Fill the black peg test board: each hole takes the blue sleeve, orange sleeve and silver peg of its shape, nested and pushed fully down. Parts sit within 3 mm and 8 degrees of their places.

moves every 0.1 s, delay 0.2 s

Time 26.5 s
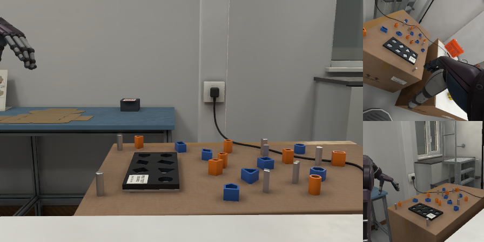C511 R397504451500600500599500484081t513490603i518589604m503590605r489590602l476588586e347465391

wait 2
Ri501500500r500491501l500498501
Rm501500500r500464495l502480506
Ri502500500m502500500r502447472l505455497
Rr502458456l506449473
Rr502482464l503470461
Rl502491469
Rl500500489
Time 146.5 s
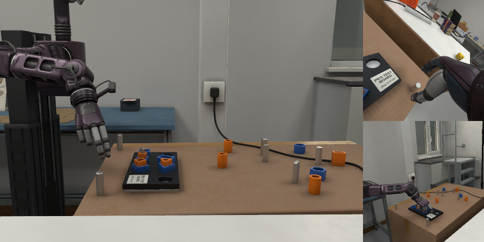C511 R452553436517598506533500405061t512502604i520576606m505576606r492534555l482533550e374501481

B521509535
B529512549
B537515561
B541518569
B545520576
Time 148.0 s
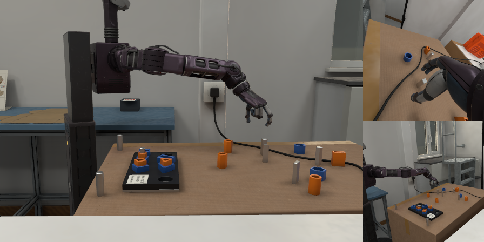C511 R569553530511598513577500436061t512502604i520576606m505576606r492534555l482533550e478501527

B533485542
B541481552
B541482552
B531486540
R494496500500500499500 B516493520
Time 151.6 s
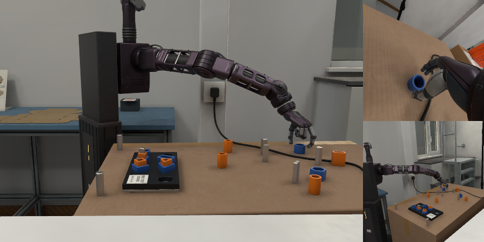C511 R605572524500600500574500433050t512508605i520571606m505570606r492534555l482533550e524504549

Ri500495500m500494500
Rt500504500i500495500m500494500
Rt500504500i500494500m500494500
Rt500504500i500494500m500494500
Rt500504500i500494500m500494500
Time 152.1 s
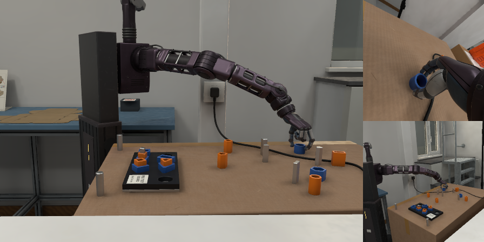C511 R605573524500600500574500433039t512512605i520565606m505562606r492534555l482533550e524505549

Rt501500500i500494500m500500499
R498499501t501505499i500498499m500498499
Rt501511498i499497499m500496498r500500498l500500498
Rt501513498i499496499m500495499l501500498
Rt500509499i499496499r500500497
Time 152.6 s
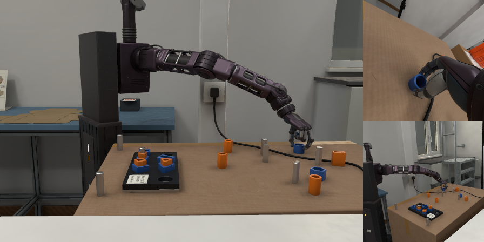C511 R605573524500600500574500433033t513513605i520559606m505558605r492534555l482533550e524504549

Ri499495499l501501498
Rr500500498
Ri500496499r500500498l500500498
R498493502t500508499m500496499r500500498l500500498
R498483502500502500500r500500498
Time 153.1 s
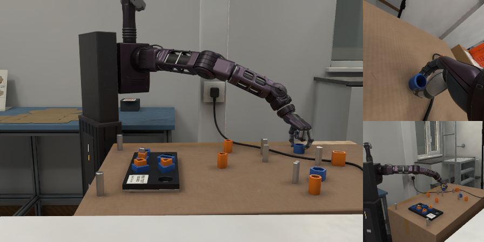C511 R604573524500600500574500433032t513514605i520559606m505558605r492534552l483534547e524504549

R498469503500506500500r500501498l500501498
R497457506500511500500
R495454515500515500500
R492461527500516500500t501509499m500495498r500501499
R490473532500514500500
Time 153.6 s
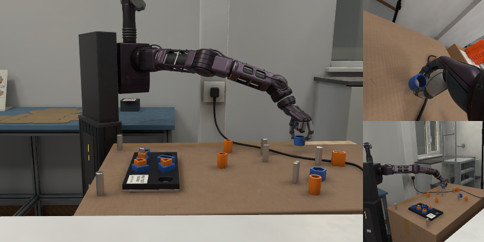C511 R604564524500600500569500428032t512514605i520559605m505558606r492534549l482534544e522502547

R491486529500510500500l500501499
R493495520500506500500t500509499m500496499r499501499
hold
hold
hold
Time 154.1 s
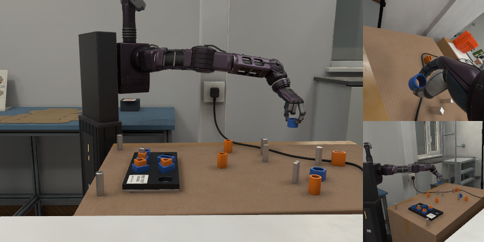C511 R601552536501600500554499416032t513514605i520559605m506558605r492535548l482535543e520500545

hold
hold
B500500497
B499500489
R499499501 B497501477
B496501463
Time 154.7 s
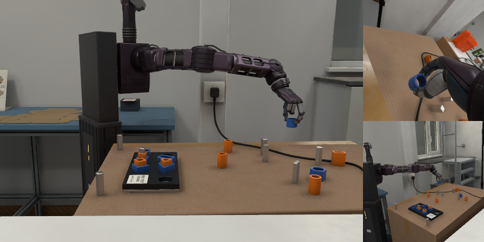C511 R600553536500600500553500415032t512514605i520559605m506558605r491536548l482535543e520500545

B495501451
B493501441
B492502433
B492502425
B492502420
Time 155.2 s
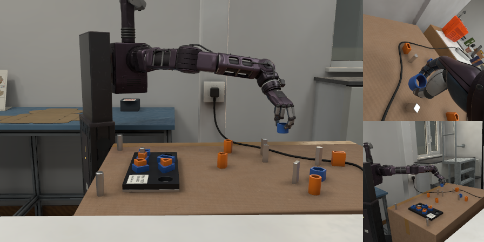C511 R582553509500600500539500408032t512514605i520559605m506558605r491536548l482535543e506500533

B491502418
B491502419
B491502422
B492501426
B493501432
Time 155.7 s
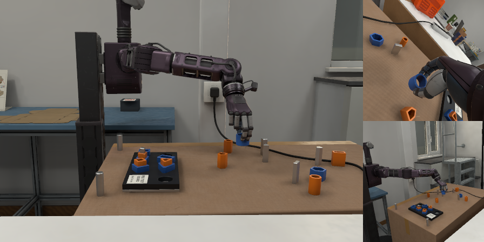C511 R538553470500600500511500401032t512514605i520559605m506558605r491536548l482535543e473500514

B494501440
B494502451
B495501461
B497501475
B499500488
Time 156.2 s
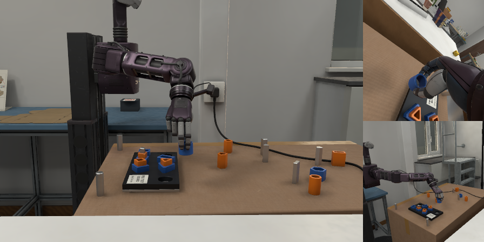C511 R499553449500600500490500401032t512514605i520559605m506558605r491536548l482535543e443500506

R502500501500501501500
hold
hold
hold
R492504499
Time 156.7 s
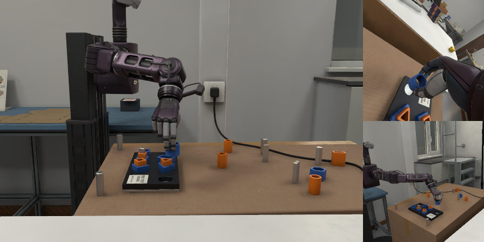C511 R493553447500600500486500401032t512514605i520559605m506558605r491536548l482535543e437500505

R486511497
R486524496500501500500
R492532499t502509499m499495498
R498532501500501499500
R500525501
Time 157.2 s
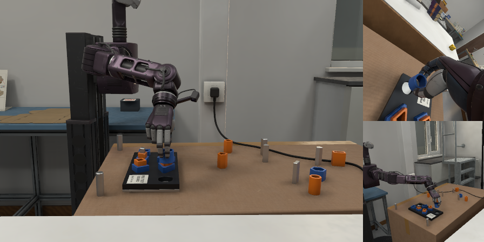C511 R489558445500600500485500401032t512514605i520559605m506558605r491536548l482535543e435501505

R501513501
Rt499510499
hold
hold
hold
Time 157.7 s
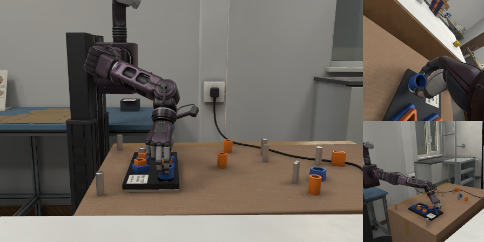C511 R489567445500600500485500401032t513514605i520559605m505557605r491536548l482535543e438502505

hold
R499499501
hold
hold
R500499501
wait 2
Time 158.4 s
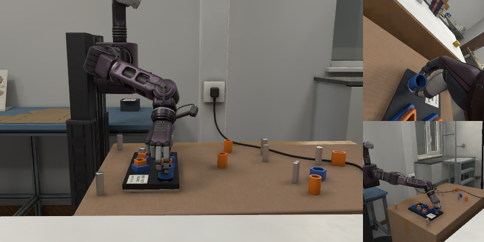C511 R489567445501600500485500401032t513514605i520559605m505558605r491536548l482535543e437502505

R499500501500500501500
R499501501501500501500
R499503501
R500504501
R500505502
R500506502
R500508502
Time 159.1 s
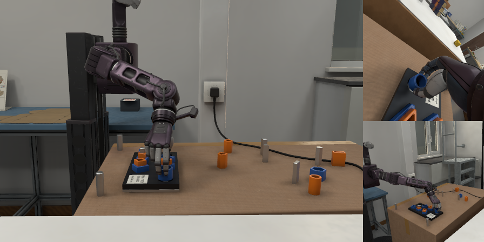C511 R489568445500600501485501401032t513514605i520559605m505558605r491536548l482535543e438502505

R500509501
R500506501t499509499m501496499
hold
hold
Rt500507499i499498500m500497499
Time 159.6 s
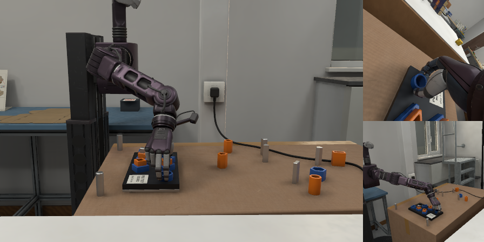C511 R489572445500600501485501401032t512514605i520559605m505558605r491536548l482535543e440503505

Rt500502500i500499500m500499500
Rt500499500i500501500m500501500
Rt500497500i500503500m500503500
Rt500495500i500505500m500505500
Rt501494500i500508500m500509500r500500502l500499503
Rt501498500r500500503
Rt501501500r500499503l500499503
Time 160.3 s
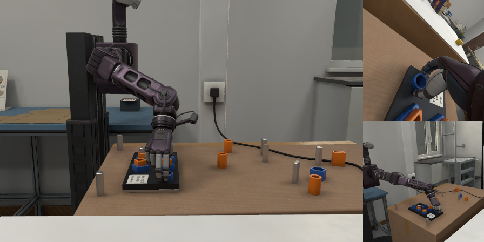C511 R489572445500600501485501401041t512510605i520563606m506562605r491536548l482535543e440503505

R500497501r501497504
R500488501r501498503l501498503
R501477502500498500500r500500504
R507464507500493500500r500500502l501499502
R515457512500487500500l500500501
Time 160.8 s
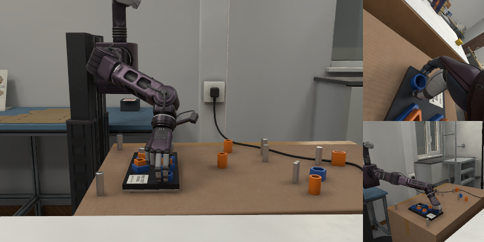C511 R489571445500600501485501401046t513509605i520568605m506568605r492533553l482533547e439503505

R529463521500484500500r500500501
R541476529500483500500
R550490535500483500500
R553496537500482500500
R552499536500482500500
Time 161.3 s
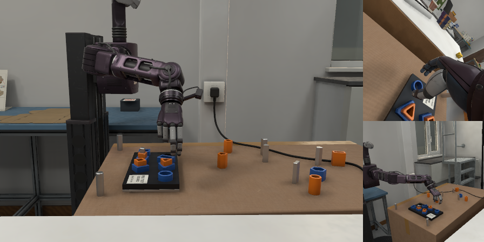C511 R498555452500600501503501400046t513510605i520568605m506568605r492534555l482532550e437501505

R552499537500482500500
R551500537500482500500
R551500537500483500500
R551500536500483499500
R552499536500483499500
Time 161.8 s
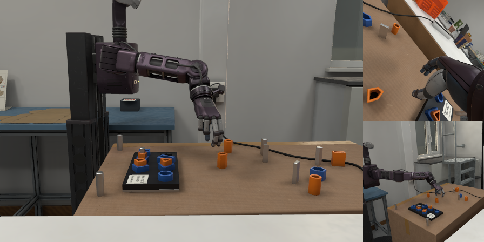C511 R523554468499600500532501405046t513510605i520568605m506568605r492534556l482532550e450500507

R551499536500482499500
R551499536500482500500
R550500536499482499500
R550500536499483499500
R545505532500484499500e538497526
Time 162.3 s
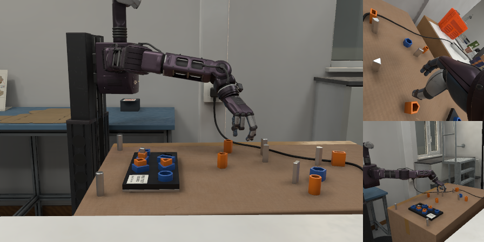C511 R547555484499600500557501418046t513510605i520568605m506568605r492534556l482532550e467500513

R538511528500486500500e535499527
R524515517500489499500
R511517509500493499500
R501512501
hold
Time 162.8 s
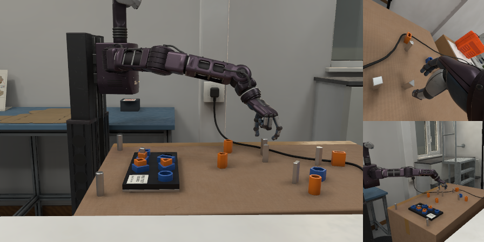C511 R567558497499600500575501434046t513510605i520568605m506568605r492534556l482532550e484501524

hold
hold
R498504502t500506500i500494500m499494500
R497510502t500512500i500488500m499488500
R497513502i500488500m500488500
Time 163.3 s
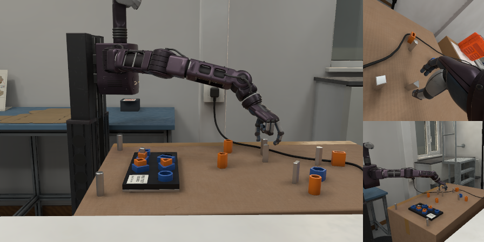C511 R568562497500600500577500436046t513510605i520568605m506568605r492534556l482532550e485503525

R498511502499500500500t500505500i500494500m500495500
Rt500502500
Rt500505498i499497499m500497499r500500499
R499499501t500501500i500499500m500499500r499500500
Rt500504499i499497499m500498499r500500499
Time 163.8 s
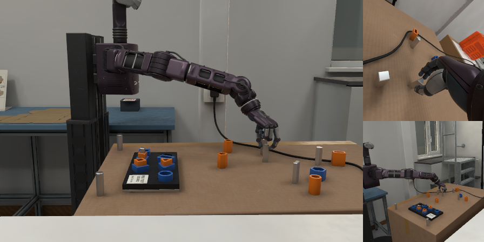C511 R567567498500600500577500436024t513520605i520556606m505557605r492534556l482532550e485506525

Rt500508498i499496499m500497499r500500498l500501498
Rt499500500i500501500m500500501r500500501l500500501
Rt500502501i501498501m500497501r500500501
Rm500496501
Rt500503500i500496500m500494499
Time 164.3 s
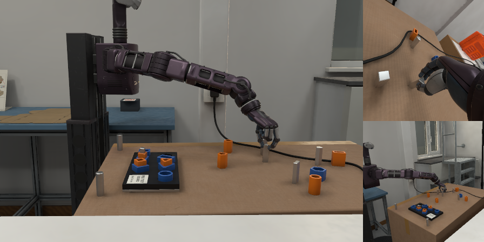C511 R567567498500600500577500436015t513526604i519553605m505554605r492534555l482533549e485506525

Rt500505500i500494500m500494500
Rt500505500m500495500
Rt500499500i500494500m501500500
Rt500502499m500498499
Rt500508497i499497498m500496498r500500499l501500499
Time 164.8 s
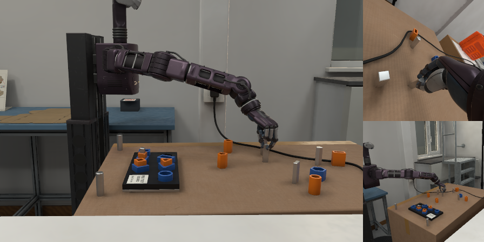C511 R567567498500600500577500436007t513528605i521548606m505547606r492534555l482532550e485506525

R499498501500499500500t501511497r500500497l501500498
R499490501500498500500t501509498
R498481501500496500500i499497499l501500498
R496471500500490500500t501506498i499496499r500500498l500500498
R492466499500485500500
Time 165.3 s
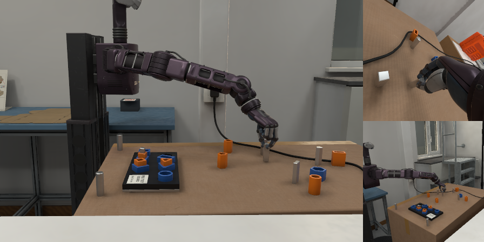C511 R568565498500600500578500437005t513530604i521548605m506547605r492534553l482532548e484505525

R487464497500482500500
R480465494500480500500r500501498l500501499
R472471491500479500500t500507498
R466478489500479500500t500508498l500501499e464494478
R462488488501480500500r500501499l500501499e464496480
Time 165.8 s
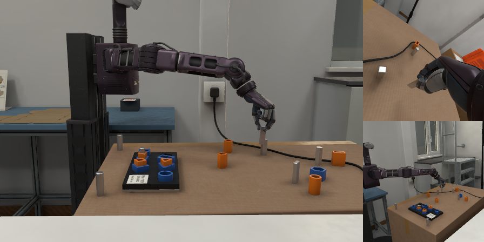C511 R562550496500600499591500459005t513529604i521547606m506547605r492534550l482533546e476500518

R461493488501480500500m499496498l500501499
R463497488500481500500
R467499489500483500500
R474500492500487500500
R482500495501491500500
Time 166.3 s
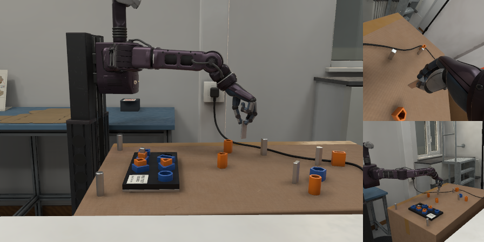C511 R546545490500600499600500490005t513530604i521548606m505547605r492535549l482535545e459498510

R490499498
R496499500500498501500
hold
hold
hold
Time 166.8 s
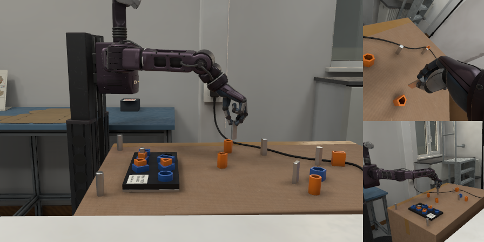C511 R539545488500600500600500501004t513530604i521548606m505547605r492535549l482535545e453499508

B497498499
B487492498
B473483497
B460475496
B454472495
